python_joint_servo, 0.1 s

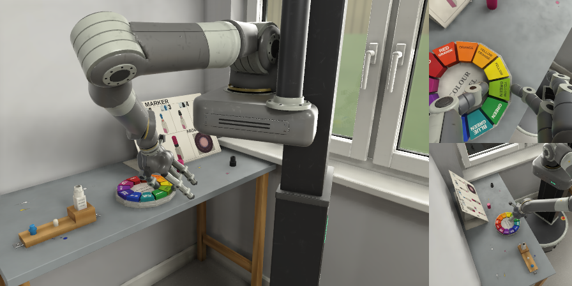R joints -70 86 -50 134 -67 -39 -56, 371 -65 45, 2 -46 -89, -99 -11 4, 42, tips 0 -35 175, 30 95 177, 0 30 178, -30 101 174. Torso joints 861. Camera -166 835 541, 35 -88 -31, -93 -37 1
arm.servo_j([-1.226, 1.494, -0.867, 2.336, -1.176, -0.681, -0.982])
arm.gripper.move(0.042)
arm.move_thumb(0.000, -0.035, 0.175)
arm.move_index(0.030, 0.095, 0.177)
arm.move_middle(0.000, 0.030, 0.178)
arm.move_ring(-0.030, 0.101, 0.174)
torso.move(0.861)

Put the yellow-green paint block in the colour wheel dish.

arm.servo_j([-1.225, 1.494, -0.866, 2.334, -1.179, -0.681, -0.981])
arm.gripper.move(0.047)
arm.move_thumb(0.000, -0.039, 0.175)
arm.move_index(0.030, 0.094, 0.177)
arm.move_middle(0.000, 0.032, 0.178)
